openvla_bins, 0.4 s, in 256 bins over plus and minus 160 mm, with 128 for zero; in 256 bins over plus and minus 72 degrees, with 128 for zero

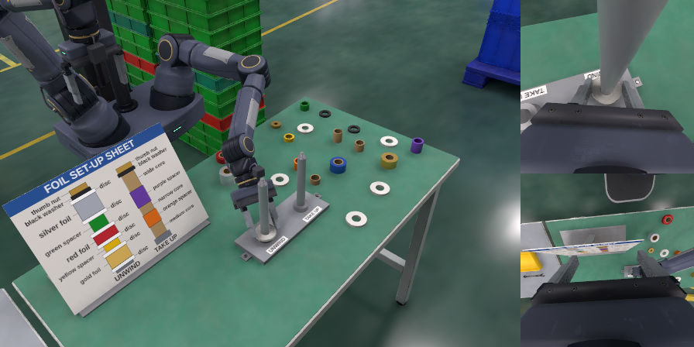R -369 -199 1026, 4 77 64, 68 -49 54, 110. L 13 146 1162, 32 94 -5, -91 29 -29, 55. Base. Camera 1699, -4 -77 -64

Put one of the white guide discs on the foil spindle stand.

128 128 128 128 128 128 255 128 131 131 128 128 128 172 128 128 128
